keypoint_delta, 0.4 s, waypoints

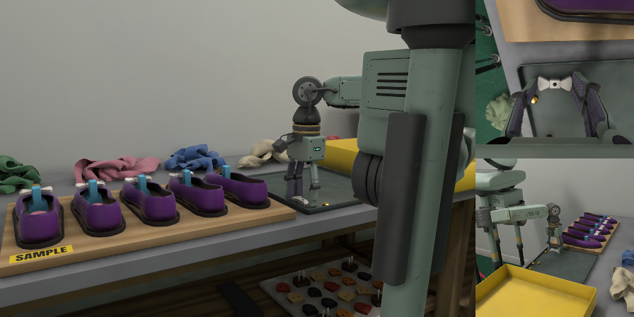R 159 272 870, 0 100 0, -45 0 89, 61. Base. Camera 1131, 0 21 98, 100 -1 0

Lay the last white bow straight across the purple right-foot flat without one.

R480460510509501511491501490
